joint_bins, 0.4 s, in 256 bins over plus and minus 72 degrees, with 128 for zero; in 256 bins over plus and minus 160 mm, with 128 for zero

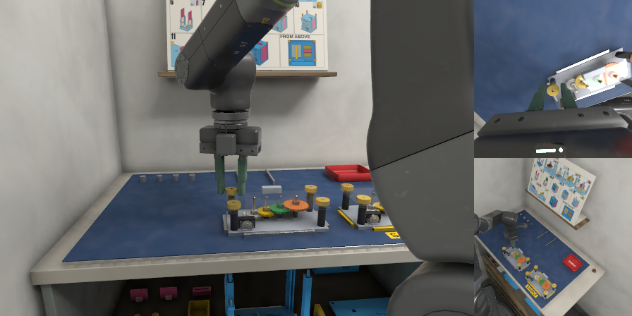R joints -53 24 95 0 61 -128, 362 295 871, 0 0 -100, 3 -100 0, 30. Torso joints 319. Base. Camera -165 143 1074, 94 25 -25, 26 -97 0

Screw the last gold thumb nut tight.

128 128 128 129 128 105 35 128 128 128 128
